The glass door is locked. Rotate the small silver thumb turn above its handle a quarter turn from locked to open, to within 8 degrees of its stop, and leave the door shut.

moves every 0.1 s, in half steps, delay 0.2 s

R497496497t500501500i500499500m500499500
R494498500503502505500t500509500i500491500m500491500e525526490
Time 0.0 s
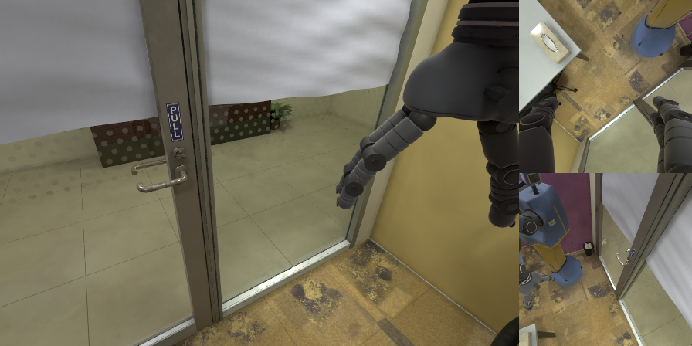C530 R551549314500600500403500523152t500408677i515590678m485590678e525439207

R490502506510506511500t500512500i500488500m500488500e549552471
R488508507516510519500t500511500i500489500m500489500
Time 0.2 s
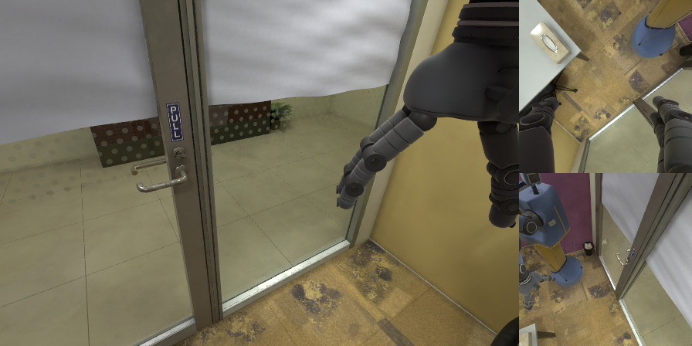C530 R550549315497600502403497524149t500413677i515585679m485585679e527441206

R481510512518512525500t500509499i500490499m500490499
R473514518520512528500t500507500i500489500m500489500
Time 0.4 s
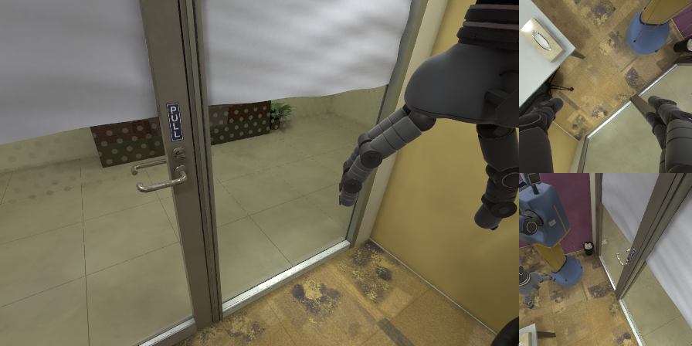C530 R549550316492599507404490527137t500419677i515579679m485579679e533448200

R465516522522512528500t500506500i500489500m500489500
R460520529522514528500t500506500i500489500m500489500
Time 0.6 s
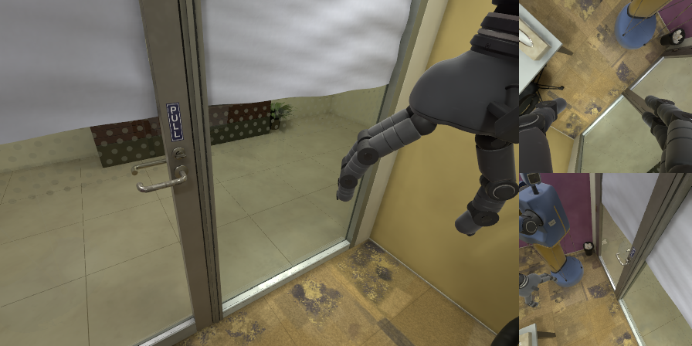C530 R546553319479596517408475531123t500425677i515571678m485571678e539457195

R455524532520514528500t500507500i500489500m500489500
R447530536522512528500t500507500i500489500m500489500
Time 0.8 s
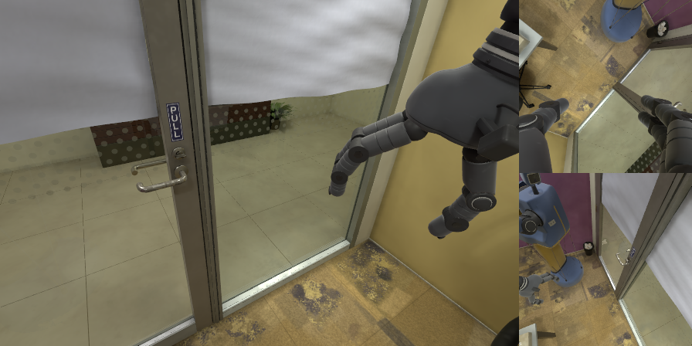C530 R541555322470592526414463534113t500429677i515564678m485564678e547470189

R444530541522512526500t500508500i500489500m500489500e546618466
R439534546522512528500t500508500i500489500m500489500e523576473
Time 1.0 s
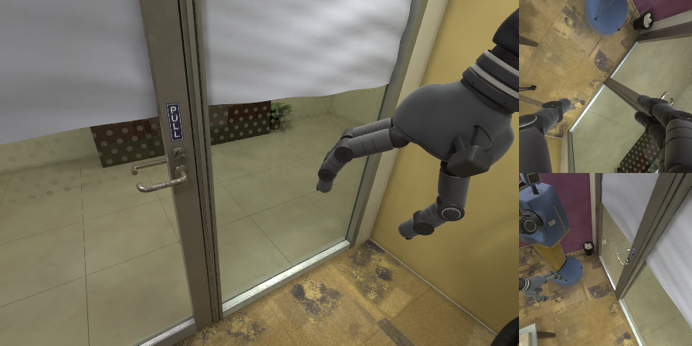C530 R537558325464588532418454534105t500432677i515560678m485560678e554485186

R431536551522514528500t500509500i500488500m500488500e519570476
R426540553522514528500t500509500i500488500m500488500e525590482
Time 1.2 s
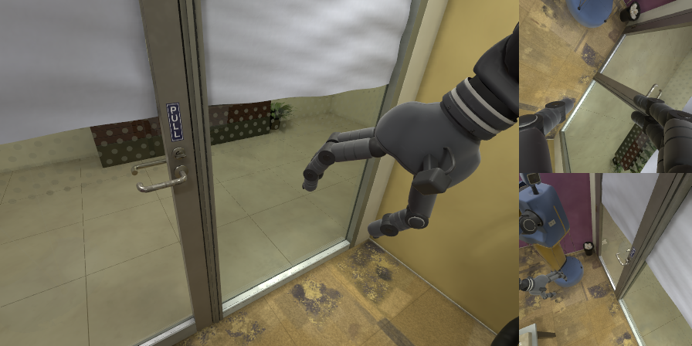C530 R528563332455579542427441534091t500438677i515552678m485552678e557493183

R425542557524514529500t500509500i500488500m500488500e526594488
R428540556524514529500t500509500i500488500m500488500
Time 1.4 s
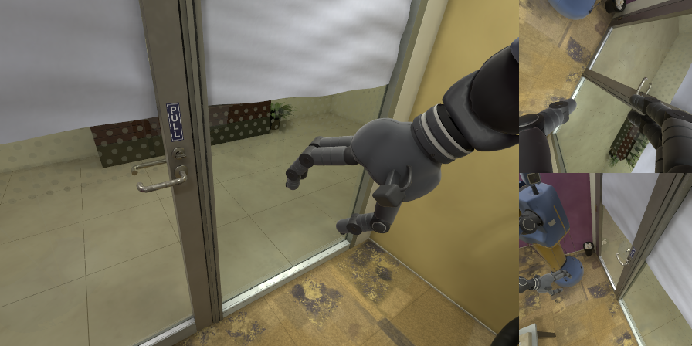C530 R520568339450570550436431533079t500443677i515545678m485545678e560503182

R426540555524514529500t500510500i500495500m500495500e512548501
R426540555524514529500t500511500i500495500m500495500e512536511
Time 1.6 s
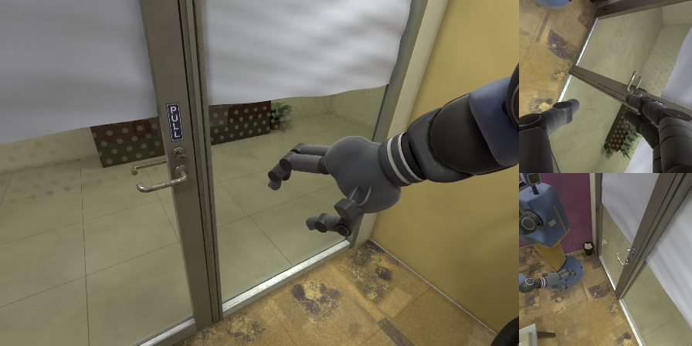C530 R512572346445560558446422530067t500448677i515538678m485538678e563512183

R426540555524516529500t500512500
R430540556524516529500t500501500
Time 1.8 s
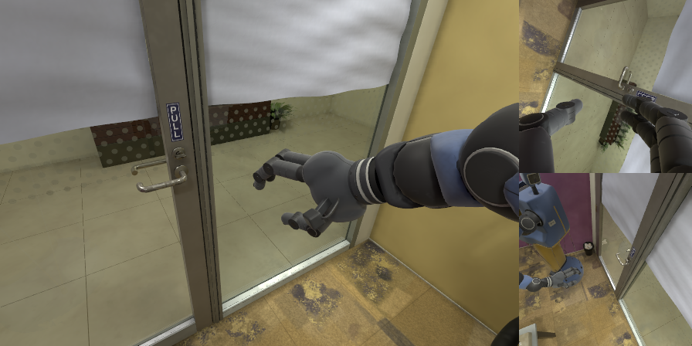C530 R506576351443552564453416527061t500453677i515537678m485537678e565517185

R430542556524516529500t500505499i500494499m500494499
R428544556524514529500t500504500i500499500m500499500
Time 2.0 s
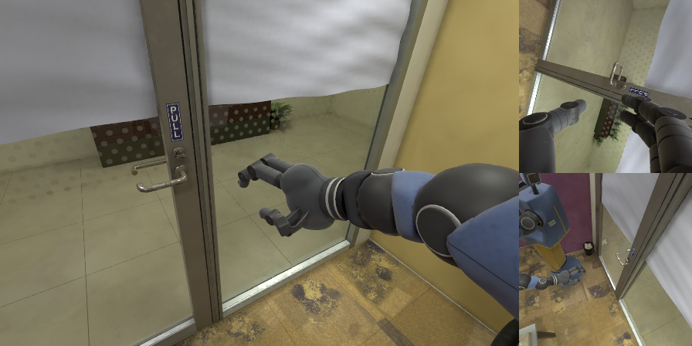C530 R496581359441537572467408521054t500458677i515535678m485535678e567525189

R427542558524514529500t500507499i500497499m500497499
R429540558522516526500t500511498i500495499m500495499
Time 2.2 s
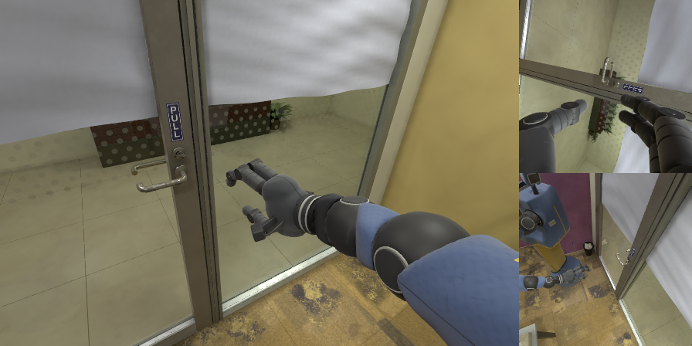C530 R490584364441528576476404516050t500460677i515532678m485532678e570534196

R429540558519516523500t500502500i500502500m500502500
R432538557515512520500
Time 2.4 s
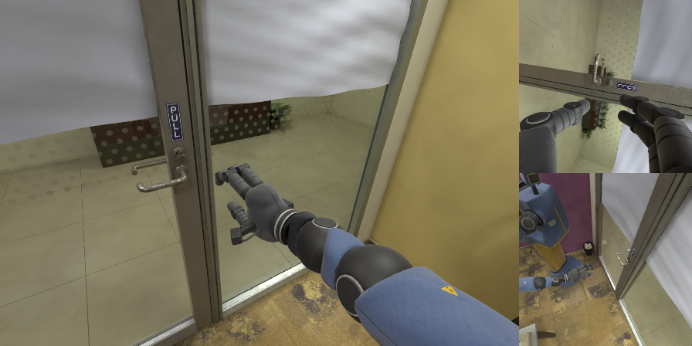C530 R480590373444513582489401508041t500467676i515530677m485530677e572547204

R431536559513510516500
R430536563510508511500
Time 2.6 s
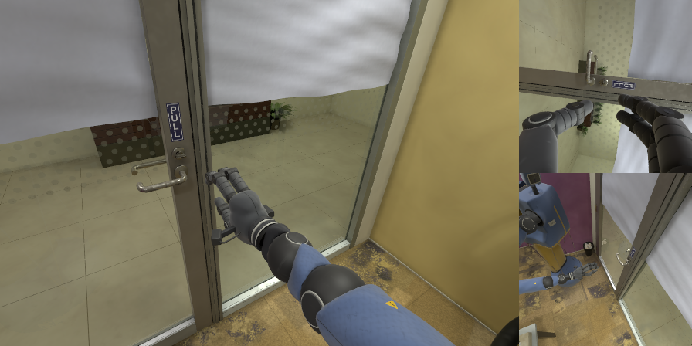C530 R472593380446504584497400503045t500465676i515533678m485533678e572561213

R430536565
R429534567e475592582
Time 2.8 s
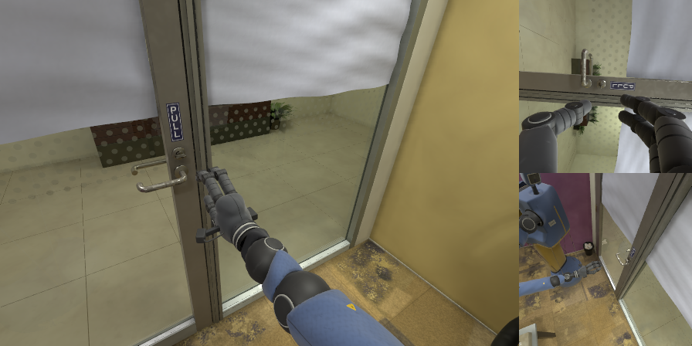C530 R464597387448500585501400500047t500464677i515534678m485534678e570576222

R431530567
R438524567
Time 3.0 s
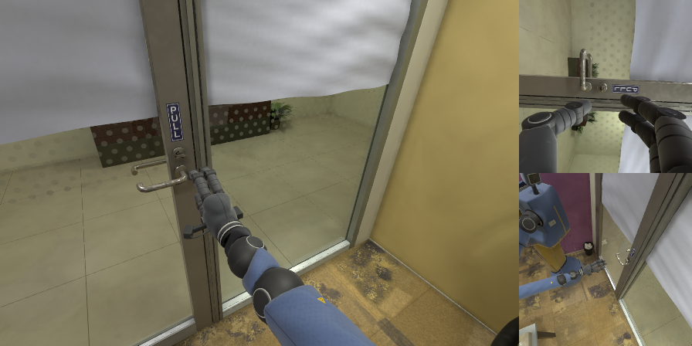C530 R457601395448500585501400500047t500464677i515534678m485534678e567587232

R448520559
R461510546
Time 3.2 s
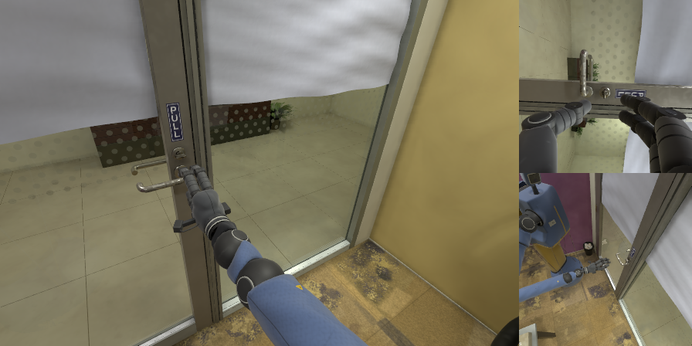C530 R451603400448500585501400500047t500464677i515534678m485534678e563596241

R473506534
R482502522
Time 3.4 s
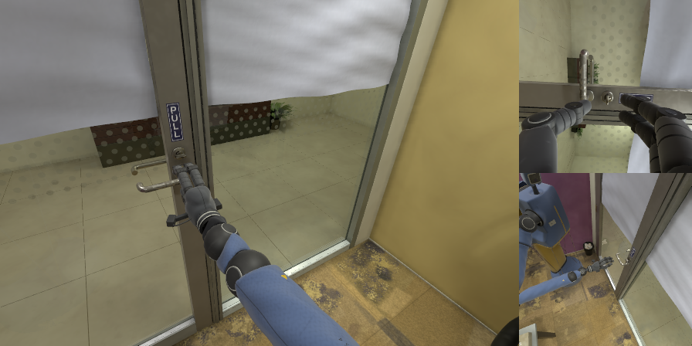C530 R446605407448500585501400500047t500464677i515534678m485534678e559601247

hold
hold
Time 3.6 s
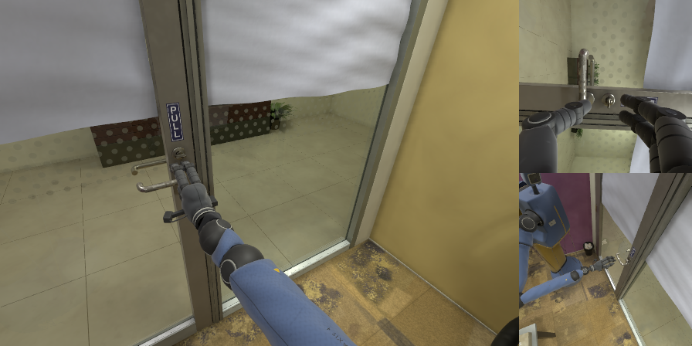C530 R444605409448500586501400500047t500464677i515534678m485534678e558603251

hold
hold
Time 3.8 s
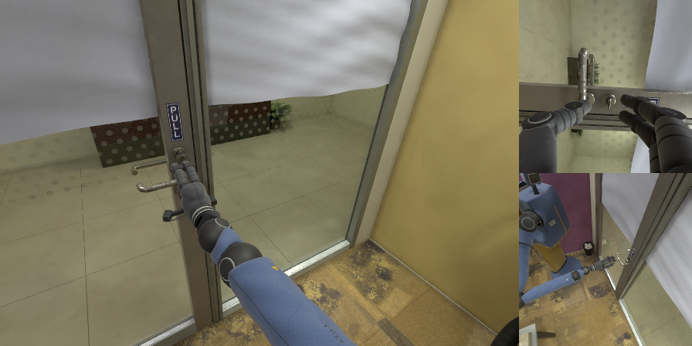C530 R445605409448500586500400500047t500464677i515534678m485534678e558603251

R498498500
hold
R496494499
hold
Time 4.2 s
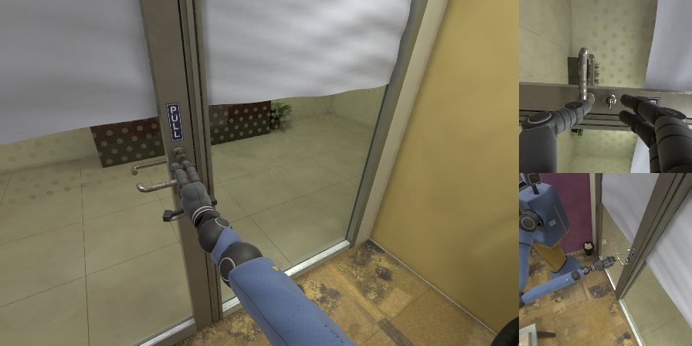C530 R445605409448500586500400500047t500464677i515534678m485534678e558603251

hold
hold
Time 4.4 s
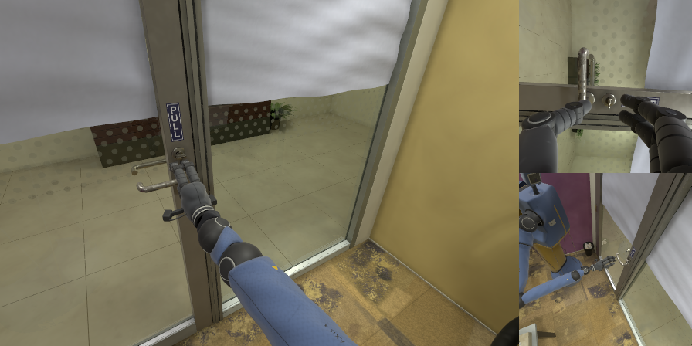C530 R445605409449500586500400500047t500464677i515534678m485534678e558603251

R498494516t500508500i500493500m500493500
R499490537t500512500i500488500m500488500
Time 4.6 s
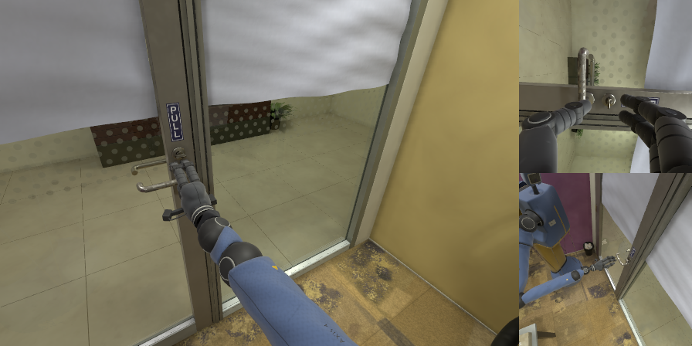C530 R445605409449500586500400500047t500464677i515534678m485534678e558603251

R497488553t500512500i500488500m500488500e491502543
R496488563t500503499i500498499m500498499
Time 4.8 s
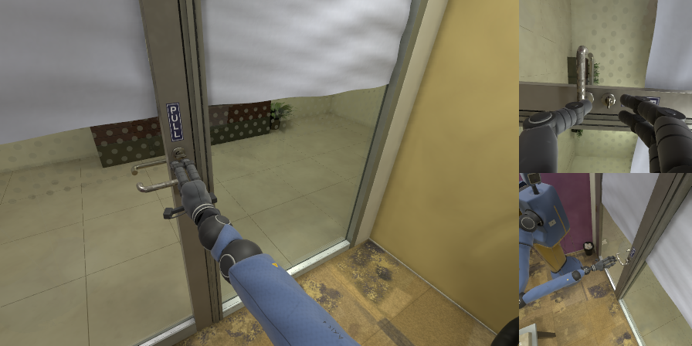C530 R445604415448500586500400500032t500473677i515527678m485527678e557604254

R490488563t500510497i500493498m500493498
R486488556t500502500i500499500m500499500
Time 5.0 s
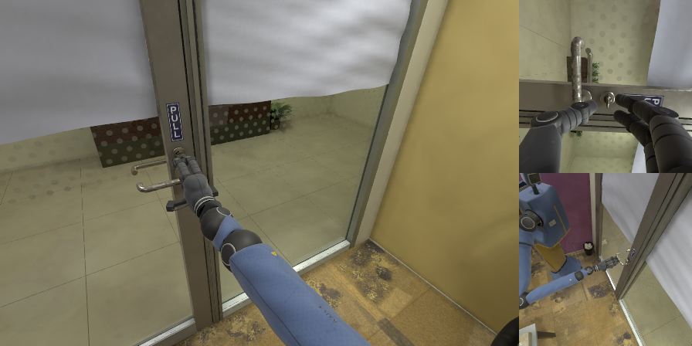C530 R444603421448500586500400500025t500476677i515524678m485524678e555605260

R484492546t500509498i500492499m500492499
R482494539t500512495i500489497m500489497
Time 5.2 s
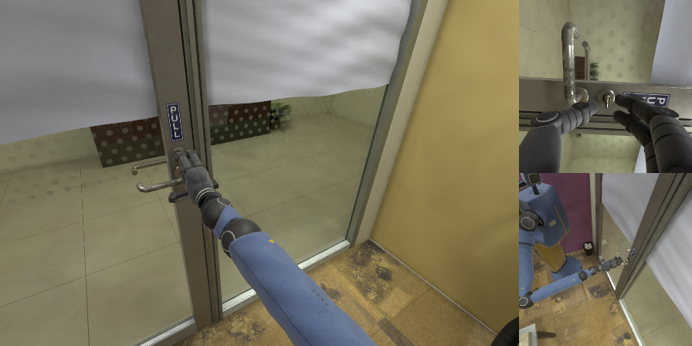C530 R443602427448500586500400500019t500480675i515522677m485522677e552606266

R480496530t500500501i500500501m500500501
R484496521t500494503i500503502m500503502
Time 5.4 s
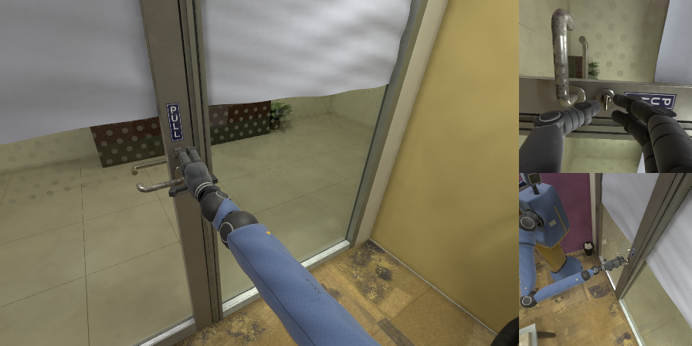C530 R441602432448500586500400500011t500484674i515518676m485518676e550608270

R488496514
R491498510
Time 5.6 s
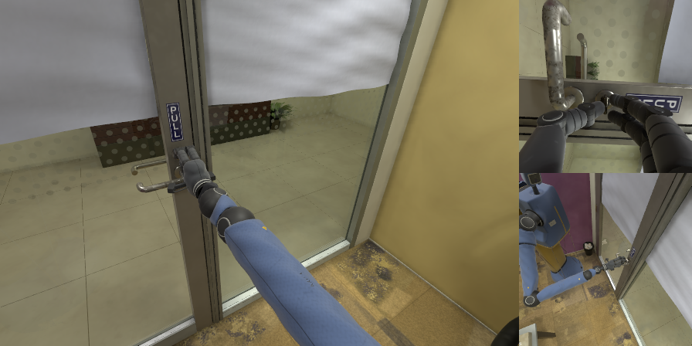C530 R440602435448500586500400500013t500483675i515518677m485518677e549609273

Rt500498500
hold
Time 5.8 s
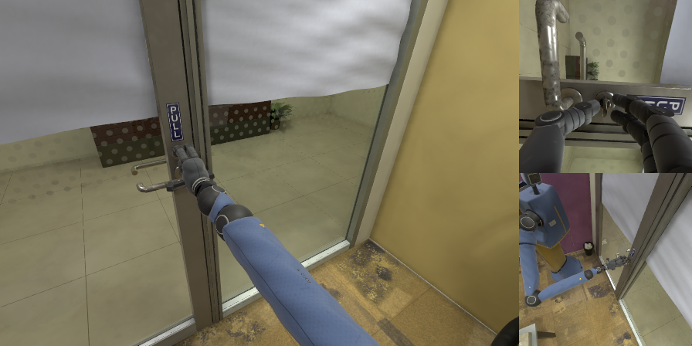C530 R439602436448500586500400500019t500479677i515520678m485520678e548609275

R497496497
hold
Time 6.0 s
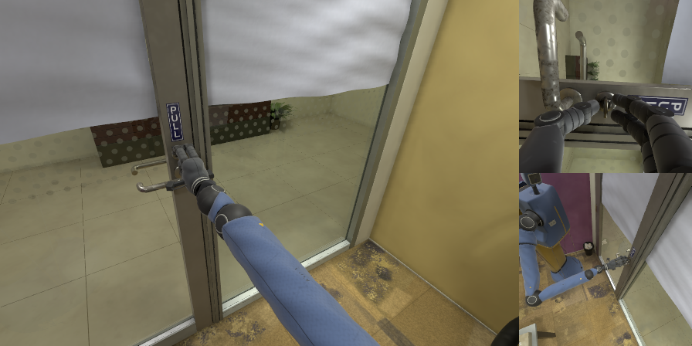C530 R439602436448500586500400500020t500478676i515520678m485520678e548609275

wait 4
R497496497
hold
hold
hold
Rt500505500i500494500m500494500
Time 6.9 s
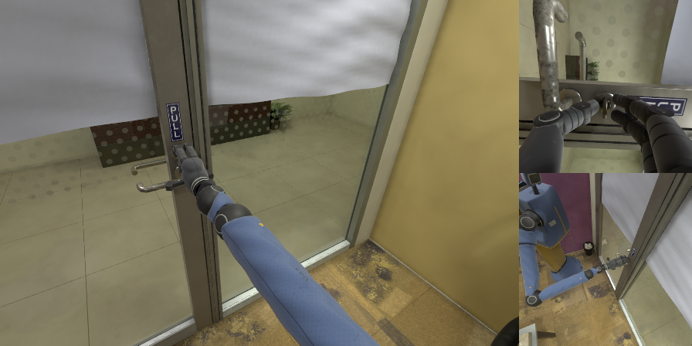C530 R439602436449500586500400500020t500478676i515520678m485520678e548609275

hold
hold
Rt500505500i500494500m500494500
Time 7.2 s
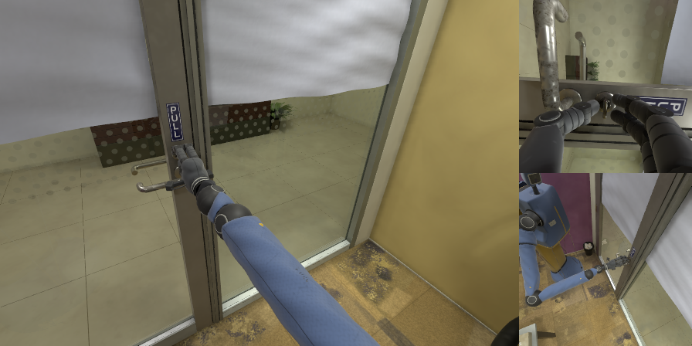C530 R439602436449500586500400500011t500482676i515516678m485516678e548609275

Rt500505500i500494500m500494500
Rt500505500i500494500m500494500
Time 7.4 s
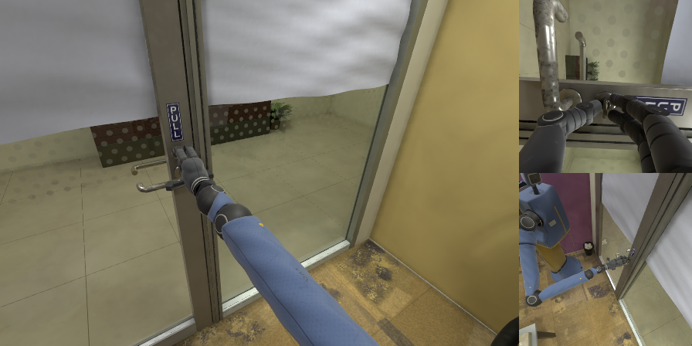C530 R439602436449500586500400500009t500483676i515514678m485514678e548609275

Rt500501500i500498499m500498499
Rt500508497i500493497m500493497
